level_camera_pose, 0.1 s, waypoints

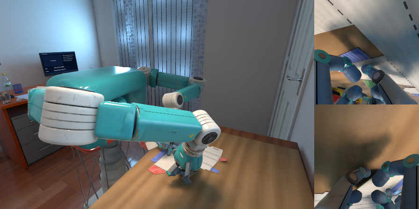R 70 398 425, -17 94 30, -47 -34 82, 6, tips 0 0 123, 19 0 91, 0 19 91, -19 0 91. L 35 400 533, -12 84 -52, 49 51 71, 3, tips 0 -3 123, 19 0 91, 0 -19 91, -19 0 91. Base. Camera 1220, -1 34 94, 100 3 0
R518599356483594530453466582006t500500500i500500500m500500500r500500500 L509600383488584448549551571003t500500500i500500500m500500500r500500500 B500500500

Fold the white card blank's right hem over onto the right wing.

R517600358482593531454464581006i501500500 L509603384489586449549549572031t500528508
